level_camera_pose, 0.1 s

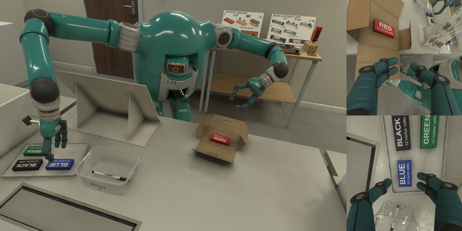R -388 516 528, -13 99 -2, -4 2 100, 54, tips 0 -36 146, 12 35 147, -12 35 146. L 305 468 830, -77 61 -19, -63 -68 37, 26, tips 0 22 146, 12 -21 146, -12 -21 146. Base. Camera 1345, 2 56 83, 100 -4 0
R403629382487599498496502600054t500500500i500500500m500500500 L576617457423561481437432537026t500500500i500500500m500500500 B500500500

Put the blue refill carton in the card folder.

R403637383487599498496502600054
